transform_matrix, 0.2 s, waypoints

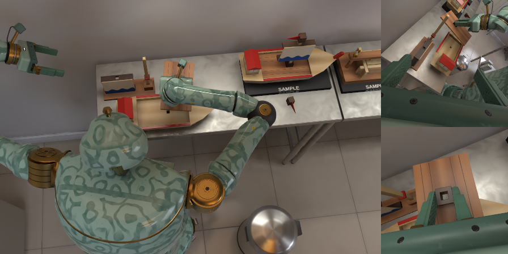R 513 -83 1027, 64 5 -76, 10 -100 1, 27. L 421 302 1190, 24 -79 -57, -78 -50 36, 110. Base. Camera -173 -206 2342, 36 3 -93, 15 -99 2
right matrix: 0.761 0.095 0.642 0.513 0.079 -0.995 0.054 -0.083 0.645 0.009 -0.765 1.027; gripper: 0.027
left matrix: 0.571 -0.784 0.243 0.421 -0.359 -0.504 -0.785 0.302 0.739 0.361 -0.569 1.190; gripper: 0.110
base: 0.000 0.000 0.000

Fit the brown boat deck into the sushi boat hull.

right matrix: 0.767 -0.079 0.636 0.500 -0.060 -0.997 -0.051 -0.077 0.639 0.002 -0.770 1.023; gripper: 0.000
